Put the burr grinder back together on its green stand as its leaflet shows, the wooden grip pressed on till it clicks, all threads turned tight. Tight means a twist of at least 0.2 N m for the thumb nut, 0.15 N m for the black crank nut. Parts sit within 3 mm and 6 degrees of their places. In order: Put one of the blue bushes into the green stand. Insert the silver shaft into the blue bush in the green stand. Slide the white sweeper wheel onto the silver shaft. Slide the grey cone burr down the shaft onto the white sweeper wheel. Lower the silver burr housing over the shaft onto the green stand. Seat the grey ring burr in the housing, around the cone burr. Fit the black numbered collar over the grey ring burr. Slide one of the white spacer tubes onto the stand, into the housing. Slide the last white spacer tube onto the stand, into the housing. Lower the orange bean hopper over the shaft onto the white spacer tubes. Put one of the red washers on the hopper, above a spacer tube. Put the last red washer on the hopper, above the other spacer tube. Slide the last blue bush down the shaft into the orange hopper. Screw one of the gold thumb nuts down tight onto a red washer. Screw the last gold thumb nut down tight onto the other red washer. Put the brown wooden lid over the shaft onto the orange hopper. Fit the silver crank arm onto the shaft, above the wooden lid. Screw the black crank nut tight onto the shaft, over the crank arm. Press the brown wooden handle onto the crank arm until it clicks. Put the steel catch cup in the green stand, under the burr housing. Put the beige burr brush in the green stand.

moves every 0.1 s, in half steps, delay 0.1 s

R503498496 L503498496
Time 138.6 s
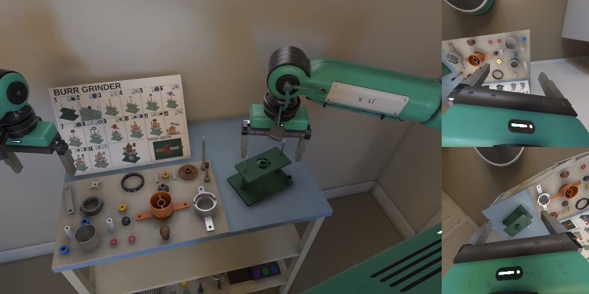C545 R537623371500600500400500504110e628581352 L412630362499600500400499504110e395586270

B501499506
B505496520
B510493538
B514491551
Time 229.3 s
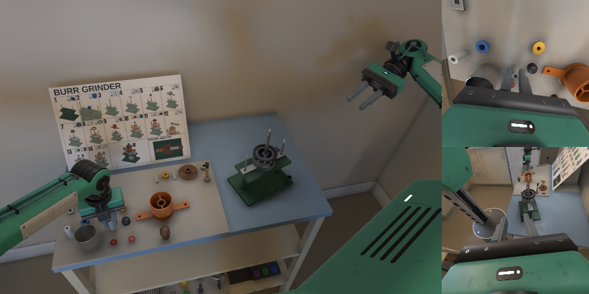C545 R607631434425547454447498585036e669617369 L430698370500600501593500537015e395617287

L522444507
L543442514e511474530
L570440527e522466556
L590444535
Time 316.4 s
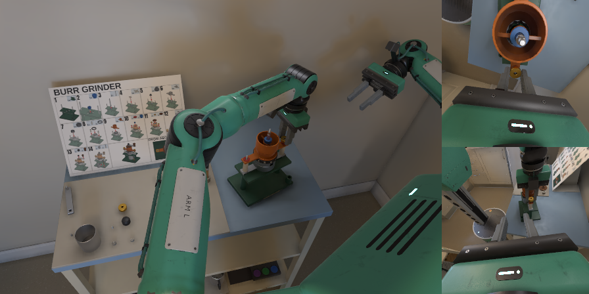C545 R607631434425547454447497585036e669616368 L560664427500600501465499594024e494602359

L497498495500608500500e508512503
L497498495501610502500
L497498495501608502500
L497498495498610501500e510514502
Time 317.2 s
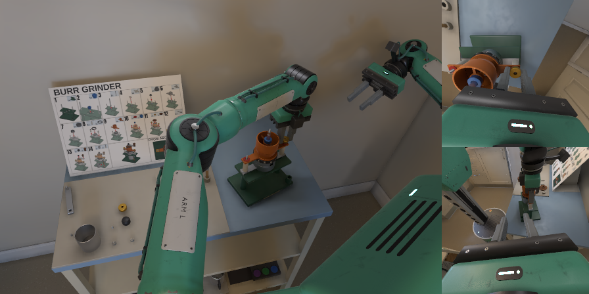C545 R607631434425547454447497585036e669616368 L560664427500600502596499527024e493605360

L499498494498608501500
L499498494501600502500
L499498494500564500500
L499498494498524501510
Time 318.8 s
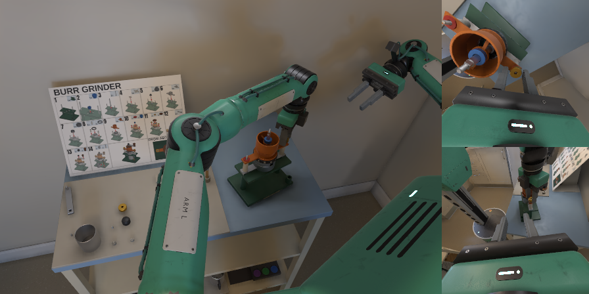C545 R607631434425547454447497585036e669616368 L560664427500600501540499592032e494605360

L498496496500392500500e513496498
L498498496499390498500
L499498498499390498500e513494498
L496498497500390500500
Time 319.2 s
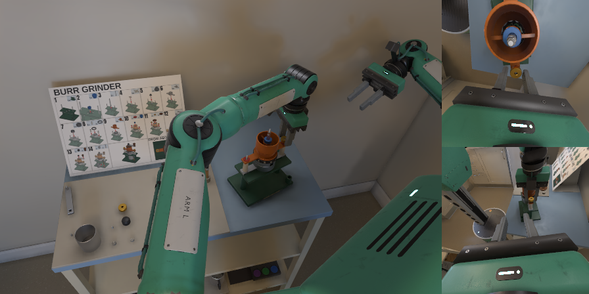C545 R607631434425547454447497585036e669616368 L560664427501600501460500592032e494602359

L498496496500392500500
L498498496502392499500e511496499
L498498496502392499500
L498496496499390498500e513494498
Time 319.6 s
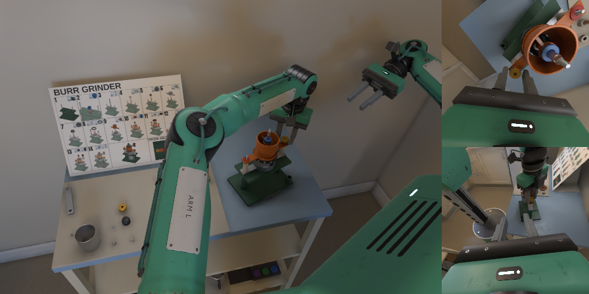C545 R607631434425547454447498585036e669616368 L559664427500600501406500533032e495600359

L498498496499390498500
L499498498502390499500
L498498496502392499500e513492498
L498498496499392498500
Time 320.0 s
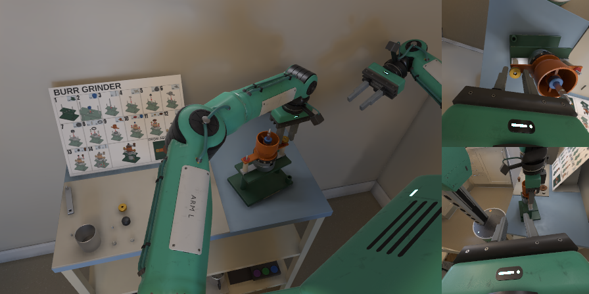C545 R607631434425547454447497585036e669616368 L560664427500600501412501452032e496598358

L498496496499390498500
L498498496500390500500e514496497
L498498496502392499500
L498498496502390499500e514490497
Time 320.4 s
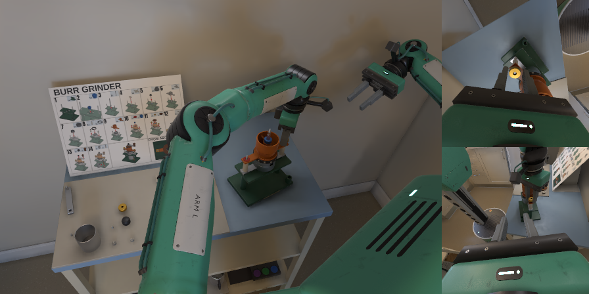C545 R607631434425547454447498585036e669616368 L560664427500600501475501403032e497595357

L496498497500390500500
L499496498500398500500
L499498498502438499500e513498498
L498498496502478499500
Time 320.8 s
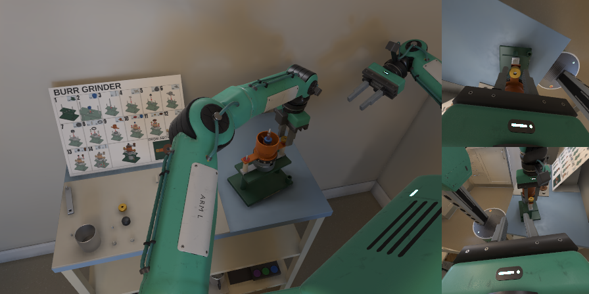C545 R607631434425547454447497585036e669616368 L560664427500600501549500413032e499593357

hold
hold
L496498497500502500468
hold
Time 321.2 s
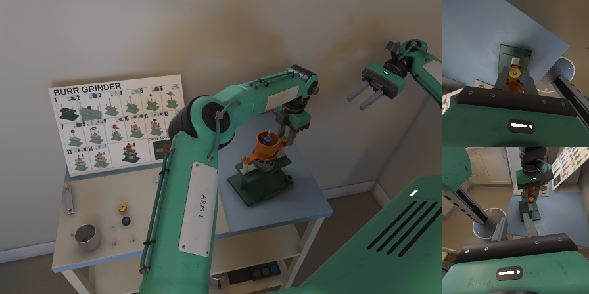C545 R607631434425547454447497585036e669616368 L560664427500600501553501415032e499591356

hold
hold
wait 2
L498498496500546500500
L500498496498592501500e503524505
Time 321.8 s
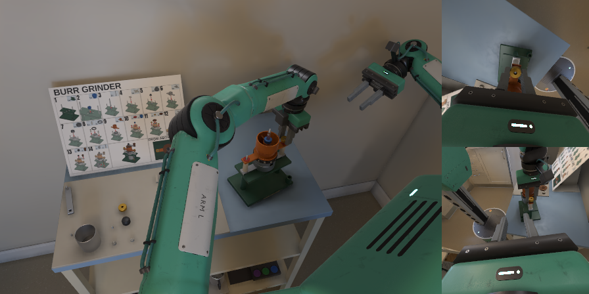C545 R607631434425547454447497585036e669616368 L560664427500600501548501413024e499591356

L500498496498608501500
L500498496500608500500e501522506
L500498496499610498500
L500498496498610501500e502520504
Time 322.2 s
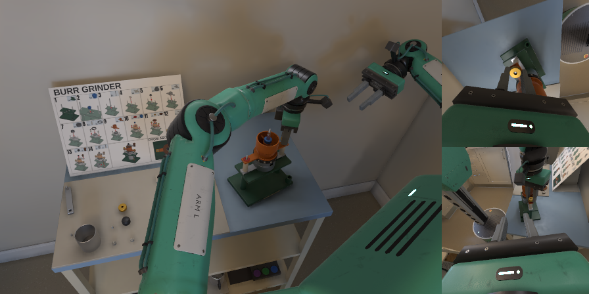C545 R607631434425547454447498585036e669616368 L560664427500600501471501404024e498594357

L499498494498610501500
L499498494498608501500
L499498494498610501500e504520503
L499498494498610501500
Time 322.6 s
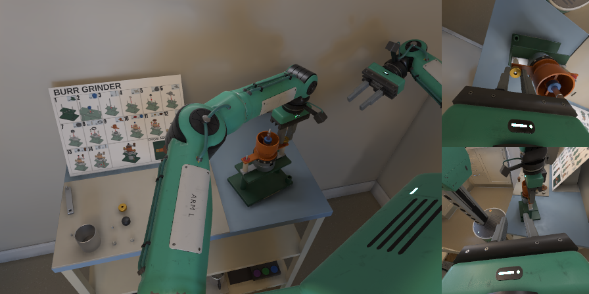C545 R607631434425547454447498585036e669616368 L560664427500600501410501457024e496598358

L499498494498608501500e505518502
L497498495498608501500
L497498495498610501500e505518502
L497498495499608503500
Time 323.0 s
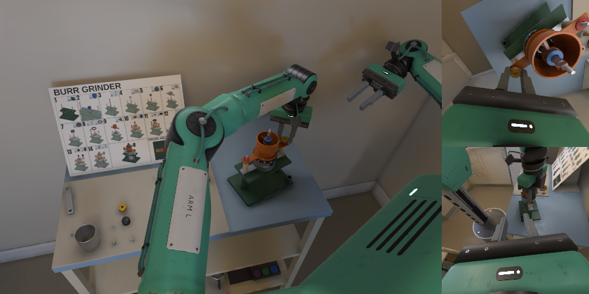C545 R607631434425547454447498585036e669616368 L560664427501600501407500538024e495600359

L497498495501608502500e505512502
L497498495500610500500
L497498495499610503500
L497498495499610503500e510514502
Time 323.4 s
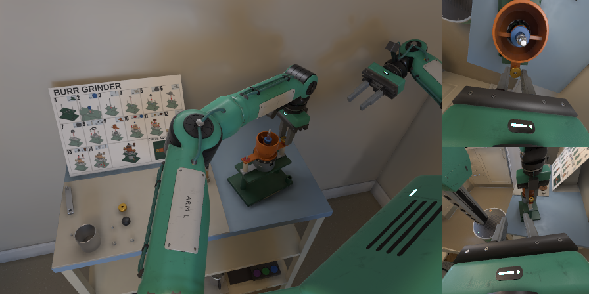C545 R607631434425547454447498585036e669616368 L560664427501600501465499594024e494602359

L497498495500608500500
L497498495500608500500
L497498495500608500500e505512502
L497498495500610500500
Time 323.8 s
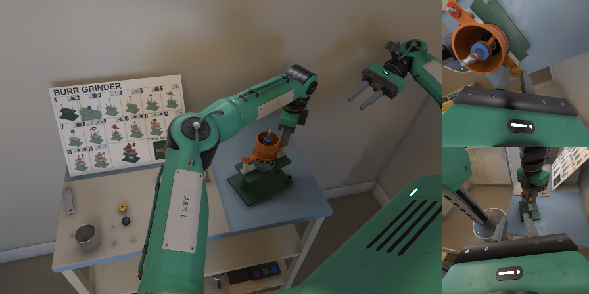C545 R607631434425547454447498585036e669616368 L560664427500600501545499589024e494604359

L498498496501610502500e507512501
L498498496501610502500
L498498496498610501500e512512501
L498498496498610501500
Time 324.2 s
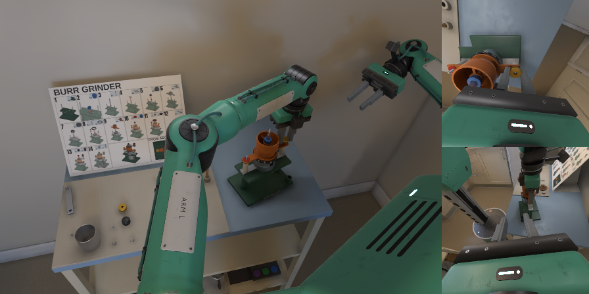C545 R607631434425547454447497585036e669616368 L560664427501600501596499527024e493606360

L498498496500608500500e507508501
L498498496500602500500
L498498496500564500500
L498498496500522500510
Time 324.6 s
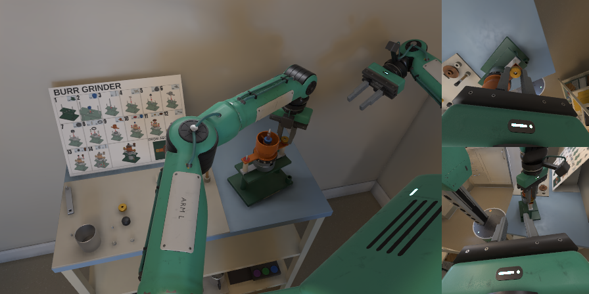C545 R607631434425547454447497585036e669616368 L559664427501600500588500453024e493607360

L500498496500502500508
hold
hold
L496498497502492499500
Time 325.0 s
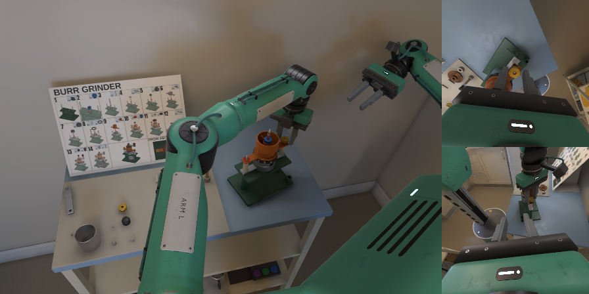C545 R607631434425547454447497585036e669616368 L560664427501600500587500450032e493607360

L496498497502454499500
L496498497500412500500e511498499
L499498498500392500500
L499496498500388500500e513496498
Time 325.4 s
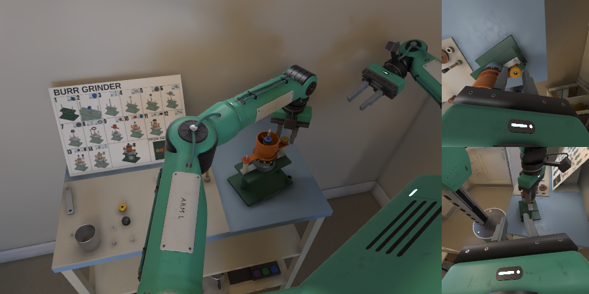C545 R607631434425547454447498585036e669616368 L559664427500600501600500492032e493607360

L498498496500388500500
L496498497502388499500e506498499
L498498496502390499500
L496496497499388498500e511494499
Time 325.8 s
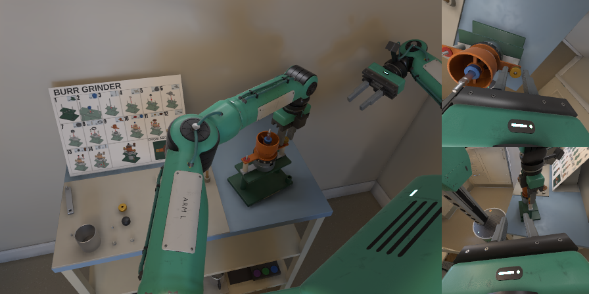C545 R607631434425547454447497585036e669616368 L560664427500600501572499570032e494605360

L498498496499390498500
L498498496500388500500
L498498496500390500500e513496498
L496498497502388499500
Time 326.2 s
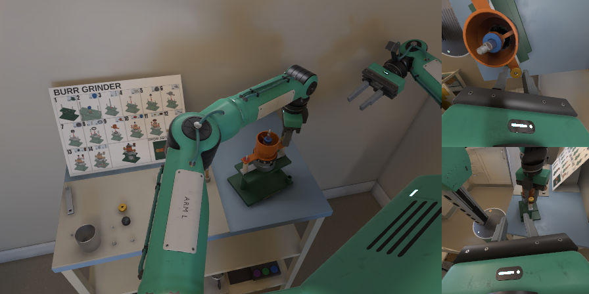C545 R607631434425547454447497585036e669616368 L560664427500600501496499600032e494604359

L498496496502388499500e511494499
L498498496499390498500
L499498498499390498500e514494497
L498498496500390500500
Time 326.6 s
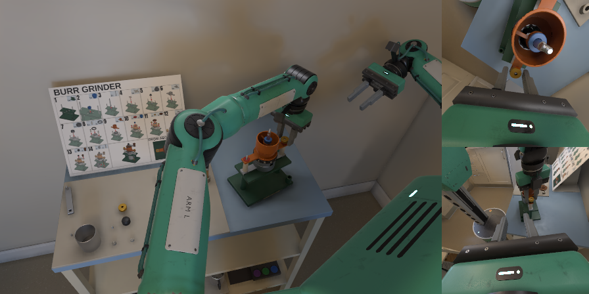C545 R607631434425547454447497585036e669616368 L560664427500600501422500563032e495602359

L498496496500388500500
L498498496502390499500e511496499
L496498497502388499500
L498498496501390497500e511494499
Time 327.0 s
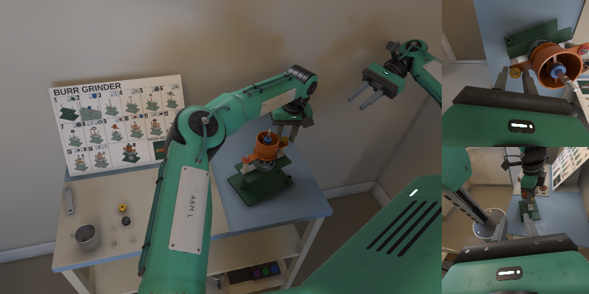C545 R607631434425547454447497585036e669616368 L560664427500600501401500484032e496599358

L498498496499388498500
L498496496499388498500
L498498496500388500500e514494497
L498498496502390499500
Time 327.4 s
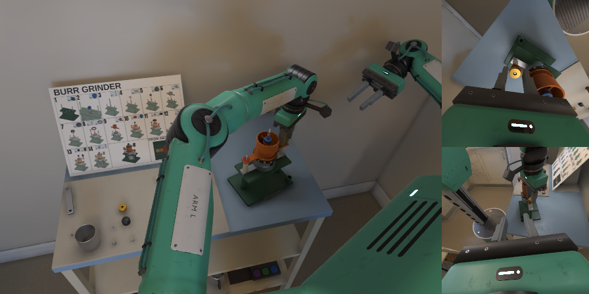C545 R607631434425547454447497585036e669616368 L560664427500600500446500416032e496597358

L498498496502388499500e514492497
L496498497500396500468
L499496498500436500500
hold
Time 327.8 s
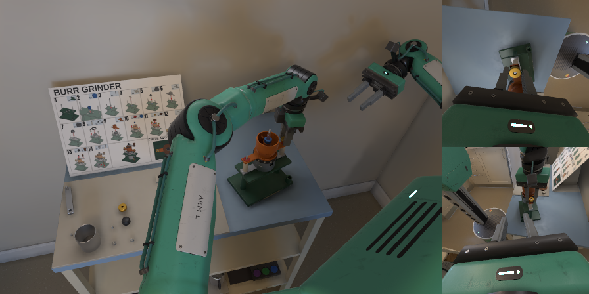C545 R607631434425547454447498585036e669616368 L560664427500600500521500402025e498594357

hold
hold
hold
L498498496502544499500e504508503
L498496496502586499500
